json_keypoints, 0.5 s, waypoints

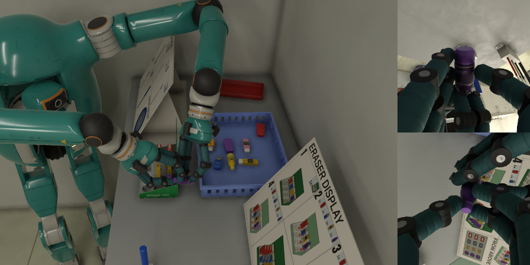R 527 253 189, 18 64 -75, 12 74 66, 8, tips 0 -10 144, 12 17 147, -12 14 145. L 519 294 175, 40 -40 -82, 90 35 27, 19, tips 0 19 142, 12 -18 157, -12 -16 157. Base. Camera 1104 35 862, -68 34 -65, 43 90 2
{"right": {"points": [505.6, 176.4, 279.0, 525.2, 242.9, 180.2, 528.6, 263.4, 198.5], "thumb": [0.0, -9.6, 143.9], "index": [11.5, 16.6, 146.5], "middle": [-11.5, 13.8, 145.4]}, "left": {"points": [470.7, 342.6, 274.2, 536.6, 301.4, 180.7, 501.3, 287.5, 170.2], "thumb": [0.0, 19.4, 141.7], "index": [11.5, -17.8, 157.2], "middle": [-11.5, -16.4, 157.1]}, "base": [0.0, 0.0, 0.000]}

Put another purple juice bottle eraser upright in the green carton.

{"right": {"points": [505.4, 176.5, 279.1, 525.3, 245.8, 182.7, 527.8, 260.6, 195.9], "thumb": [0.0, -3.0, 140.5], "index": [11.5, 15.0, 146.0], "middle": [-11.5, 7.8, 143.4]}, "left": {"points": [470.8, 342.7, 274.4, 540.3, 302.8, 182.0, 498.1, 286.2, 169.4], "thumb": [0.0, 27.7, 142.4], "index": [11.5, -19.0, 157.2], "middle": [-11.5, -17.4, 157.1]}, "base": [0.1, 0.0, 0.000]}
